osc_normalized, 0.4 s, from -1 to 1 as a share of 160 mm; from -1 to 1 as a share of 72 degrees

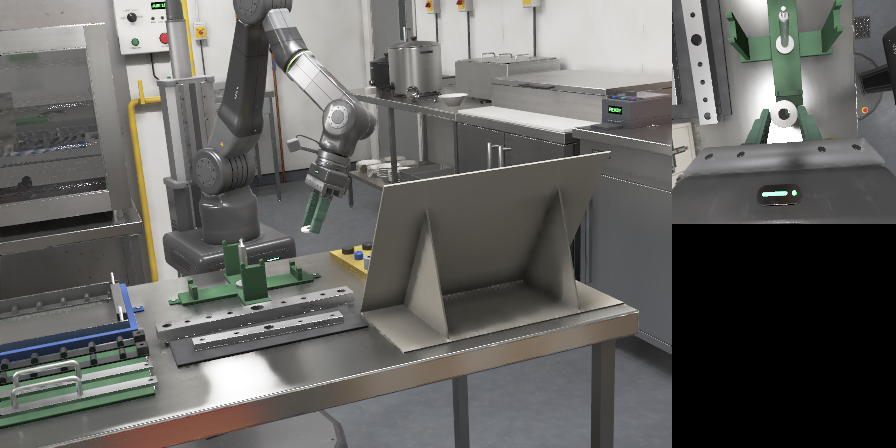R 493 10 116, -8 -39 -92, -98 18 0, 39. Base. Camera 1858 -686 524, -85 47 -26, 50 86 -8

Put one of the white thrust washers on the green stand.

[-0.144, -0.539, 0.079, 0.000, 0.000, 0.000, 0.47, 0.000, 0.000, 0.000]
